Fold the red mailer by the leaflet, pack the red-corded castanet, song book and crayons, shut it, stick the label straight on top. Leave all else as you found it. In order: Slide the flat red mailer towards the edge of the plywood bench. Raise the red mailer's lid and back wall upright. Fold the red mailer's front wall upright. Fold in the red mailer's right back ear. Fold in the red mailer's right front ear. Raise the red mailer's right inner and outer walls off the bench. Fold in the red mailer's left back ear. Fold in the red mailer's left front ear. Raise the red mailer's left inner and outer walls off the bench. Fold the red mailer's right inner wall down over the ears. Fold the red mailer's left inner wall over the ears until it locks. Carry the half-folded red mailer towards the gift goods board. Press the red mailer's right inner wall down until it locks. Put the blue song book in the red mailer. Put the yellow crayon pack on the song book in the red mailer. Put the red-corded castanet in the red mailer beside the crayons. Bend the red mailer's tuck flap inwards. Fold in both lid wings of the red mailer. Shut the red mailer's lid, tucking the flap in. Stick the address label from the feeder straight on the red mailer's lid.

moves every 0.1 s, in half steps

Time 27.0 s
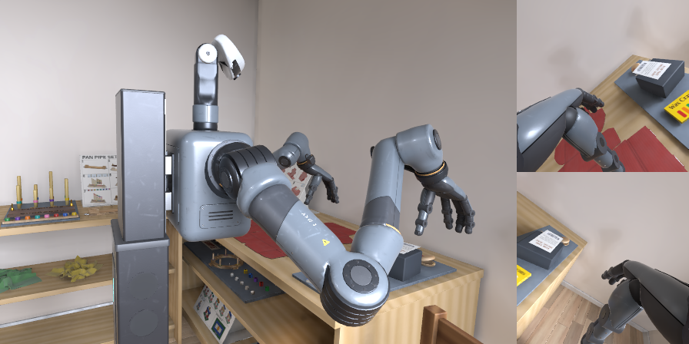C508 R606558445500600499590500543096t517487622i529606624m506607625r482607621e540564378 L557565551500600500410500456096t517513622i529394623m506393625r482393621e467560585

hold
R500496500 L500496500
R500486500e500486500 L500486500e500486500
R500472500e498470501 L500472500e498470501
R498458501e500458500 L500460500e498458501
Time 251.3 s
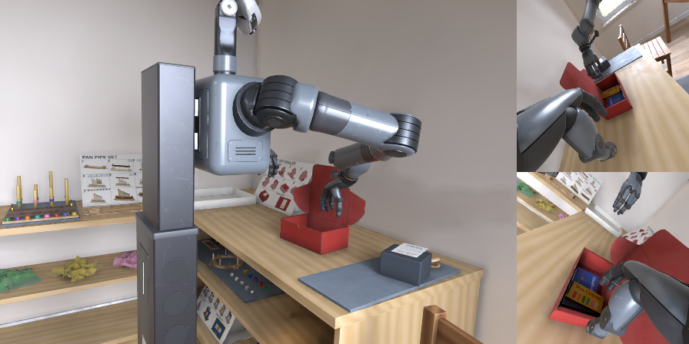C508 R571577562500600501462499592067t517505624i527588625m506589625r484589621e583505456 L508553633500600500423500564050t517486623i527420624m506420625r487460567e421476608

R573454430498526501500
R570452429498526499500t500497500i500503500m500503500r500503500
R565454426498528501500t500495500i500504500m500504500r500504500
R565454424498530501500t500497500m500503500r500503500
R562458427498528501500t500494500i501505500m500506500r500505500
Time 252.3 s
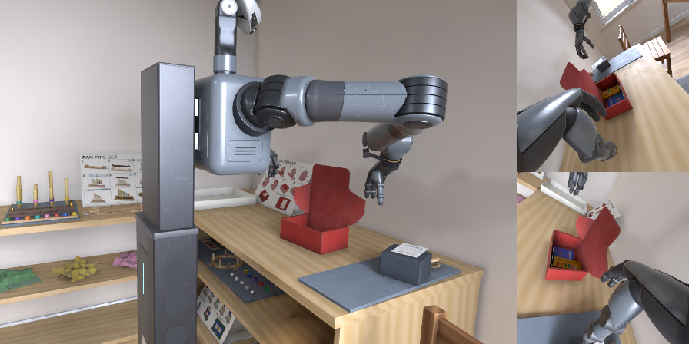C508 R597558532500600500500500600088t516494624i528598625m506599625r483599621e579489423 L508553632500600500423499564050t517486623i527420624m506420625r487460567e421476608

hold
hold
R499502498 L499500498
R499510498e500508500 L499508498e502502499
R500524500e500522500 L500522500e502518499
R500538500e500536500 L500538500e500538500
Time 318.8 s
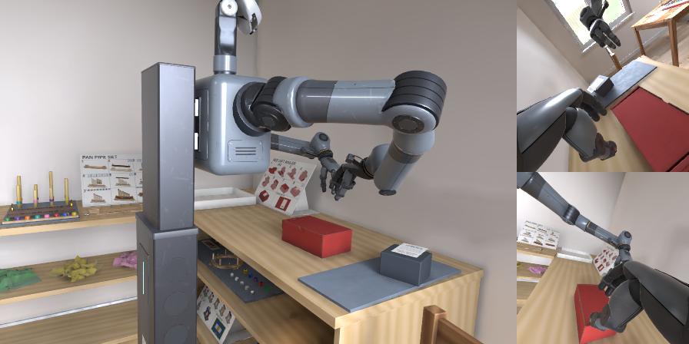C508 R564552524461586533495463593041t517517624i526575625m506574624r487541567e569490406 L574564596502600493457507590053t517487623i527417625m506418624r487460567e482511610

R533466459502466487500i500495500m500495500 L547510475511554455500
R533466459502466487500t500506500i500495500m500495500 L548508473513554452500t500499500i500501500m500501500
R535466458502466487500t500505500i500495500m500495500 L550506470513554452500t500499500
R533466459502466487500t500505500i500495500m500495500 L550502470513554452500t500498500i500502500m500501500
R532468459500468487500t500505500i500495500m500496500 L548500467512554450500t500496500i500502500m500501500r500500499
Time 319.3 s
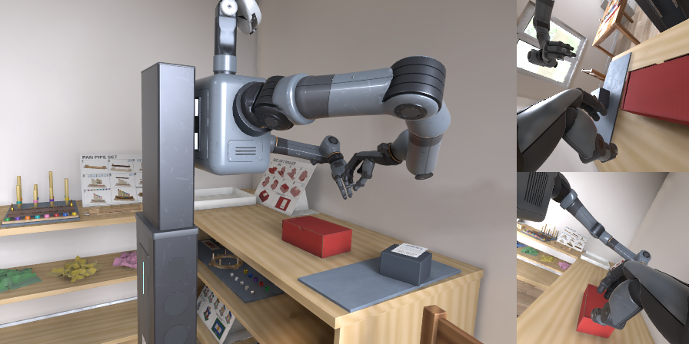C508 R572543513463590524466463586027t517524624i525568625m506567624r487541567e569484406 L587565590537593494504505600054t517488623i527418625m506418624r487460567e491515604

R530472462501470489500t500505500i500495500m500496500 L548498465512552450500t500498500m500501500r500500499
R524478470502476491500t500505500 L549496462514552450500t500496500i500501500m500502500
R515486481500484494500t500505499 L549494462514552448500t499500500i500501500r500500501
R508494491499492496500t501512497i500494498m500494498r500500497 L548492458514552448500t500497500i500502500r500500501
Rt500501500i500499500m500500501r500499500 L546488457515550447500t500500501m500502500
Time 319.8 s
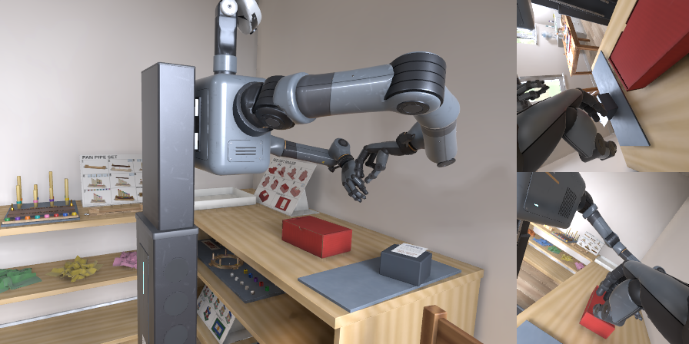C508 R579537504466592518445465576015t517531624i525562625m506562624r487541567e569482407 L602564579569569477548481586048t517485623i527420625m506420624r487460567e500517597

Ri500501500m500501500 L543486456515548445500t500497500r500500499
R500500500m500503501r500500501 L541486454515548445500t500500501i500501500r500500499
L538484453515548447500t500500499i500501500m500501500r500500499
L537482449515548445500t500500499i500502500m500502500r500500501
L534482448515548445500t500500499r500500501
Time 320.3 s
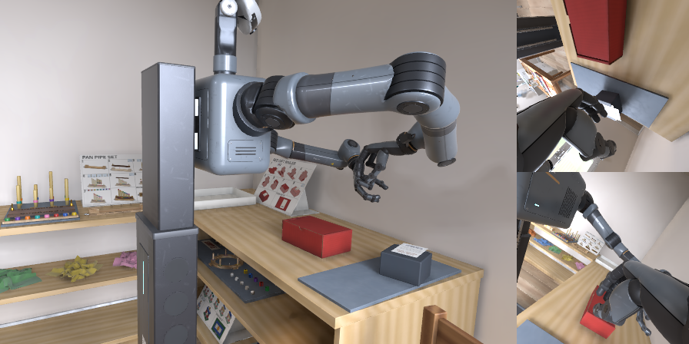C508 R579537504466593517445466576014t517531624i525562624m506562625r487540566e569482407 L614558564578533447560438551045t517483623i526422625m506422624r487460566e507517589

L530480447517548445500t500499500
L526478446516548443500t500497500i500502500m500501500
L524480447516546443500t500499500m500501500
L519480446517546445500t500496500i500502500m500502500r500500499
L517480447517546445500t500500501m500501500r500500499
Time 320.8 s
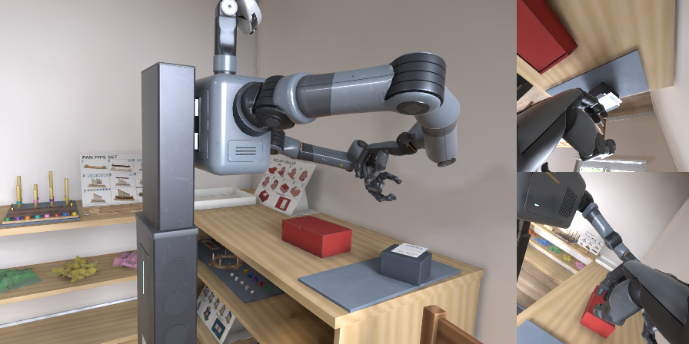C508 R579537504466593517445466576015t517531624i525562624m506562625r487540566e569482407 L621552549558507419534407516040t517481623i526425625m506425624r487460567e513516581

L513482452514540450500t500497500i500502500m500501500
L509484460512532457500t500501500i500501500r500500501
L506488471509524468500i500499500r500500501
L503494482506516479500i500499500
L502498491503508491500
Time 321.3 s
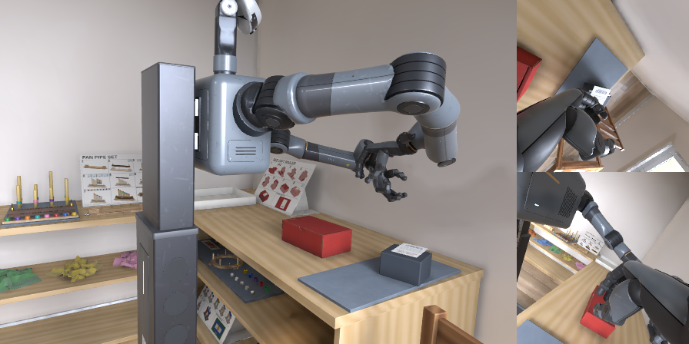C508 R579537504466593517445466576015t517531624i525562624m506562625r487540566e569482407 L622548539534500406502400501039t517481623i526425625m506425624r487460567e517515576

hold
hold
hold
R500502500 L498502501
R500510500e501508502 L500510500e500512500
R500524500e501522502 L500524500e499526498
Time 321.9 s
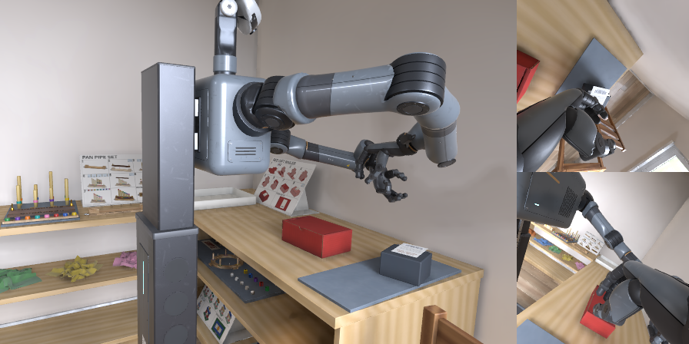C508 R579538504466593517445466576015t517531624i525562624m506562625r487540566e569483407 L622549538533500406500400500039t517481623i526425625m506425624r487460567e517515575

R500538500e500536500 L500536500e499538498
R500548500e501544502 L500546500e501542498
R500554500e502548501 L500554500e501544496
R500548500e501544502 L500548500e501544498
R498544501e500544500 L500544500e499544498
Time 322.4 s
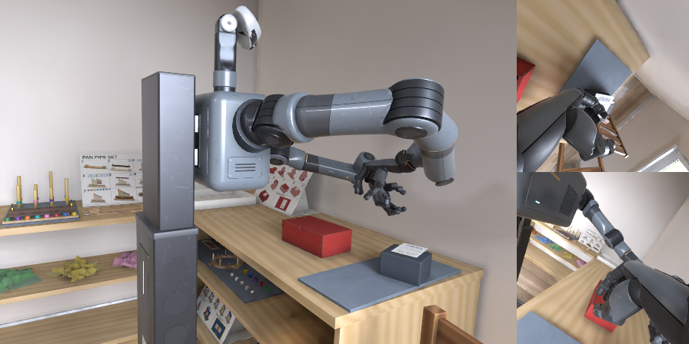C508 R579551504466592517445466576015t517531624i525562624m506562625r487540566e570494407 L622561539533500406501400500039t517481623i526425625m506425624r487460567e517526574

R498540501e500544500 L500542500e500544500
R498540501e500544500 L500542500e501544502
R500542500e500544500 L500542500e499544502
R500546500e500546500 L500544500e500546500
R500546500e500546500 L500546500e499546498
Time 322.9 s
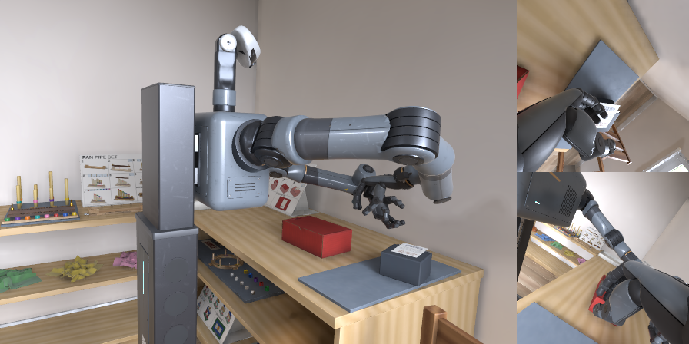C508 R579563504466593517445466576015t517531624i525562624m506562625r487540566e570506407 L622573539533500406501400500039t517481623i526425625m506425624r487460567e517539574

R500544500e500544500 L499544498e500544500
R500544500e500544500 L498544501e498544501
R500538500e500540500 L498538501e499540502
R498528501e499536498 L500528500e499538504
R500512500e498522499 L500512500e499524504
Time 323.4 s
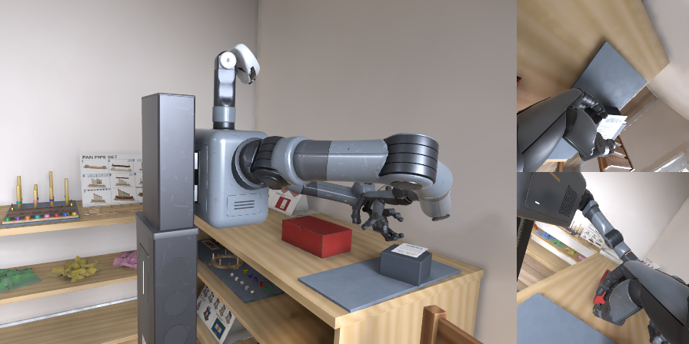C508 R579573505466593517445466576015t517531624i525562624m506562625r487540566e569517407 L622584538533500406501400500039t517481623i526425625m506425624r487460567e517550575

Le499508502
hold
hold
hold
R500502500 L502510499
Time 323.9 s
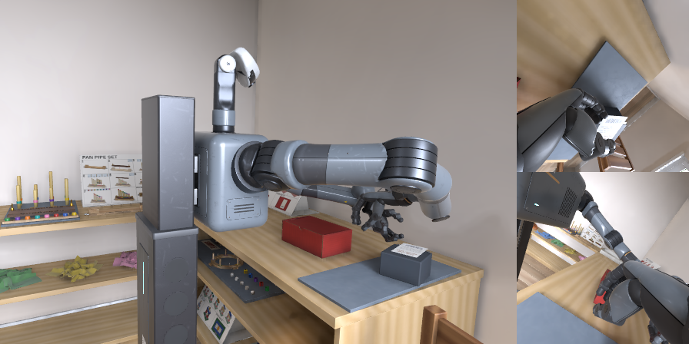C508 R579573504466593517445466576015t517531624i525562624m506562625r487540566e569518407 L622584538533500406501400500039t517481623i526425625m506425624r487460567e517551575

L502516499
L501526498
L501534498
L503538497
L503536497
